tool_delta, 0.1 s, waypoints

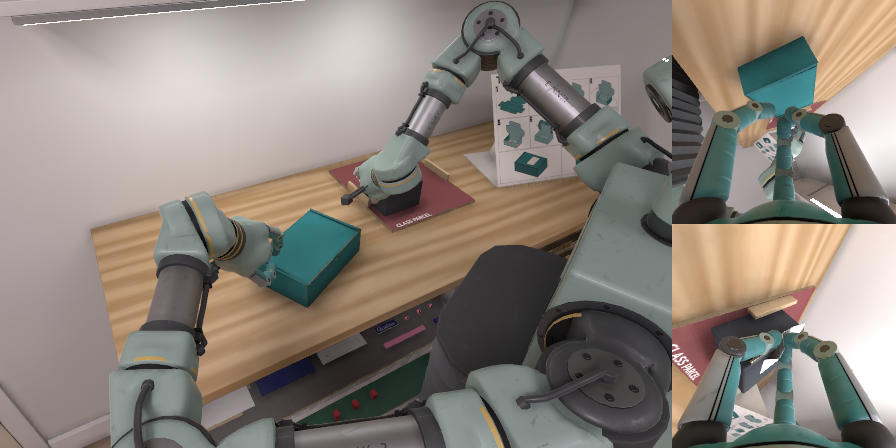R 93 557 876, -13 62 78, -9 -79 61, 2, tips 0 -11 146, 5 5 147, -7 5 146. L -105 510 558, 25 74 62, -93 0 38, 11, tips 0 10 147, 17 -10 147, -9 -5 147. Base. Camera 650, 2 62 79, 100 -3 0

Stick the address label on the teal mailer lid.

R499529476501500500498t500507496i488491492m511492493 L500500500500500500494t500500500i493505500m500500500 B500499500
